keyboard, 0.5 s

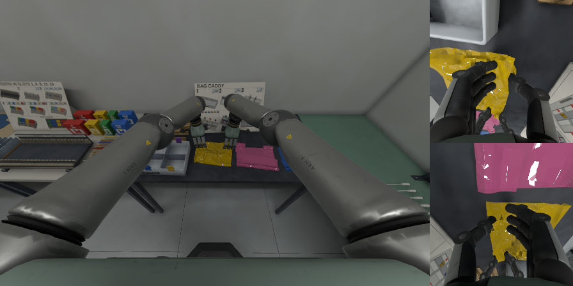R 78 643 545, -13 99 -8, 0 -8 -100, 18, tips 0 -18 145, 23 16 146, 0 17 147, -23 16 147. L -77 644 555, 14 99 -9, 0 9 100, 18, tips 0 18 144, 23 -16 146, 0 -17 146, -23 -16 147. Base. Head 0 49. Camera 1430, 0 76 66, 100 0 0

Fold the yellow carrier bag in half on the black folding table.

R> r6 w15 i5 z17 thumb 0 -4 0 index 0 4 0 middle 0 3 0 ring 0 4 0 L> r6 w16 i5 z17 thumb 0 4 0 index 0 -4 0 middle 0 -4 0 ring 0 -4 0
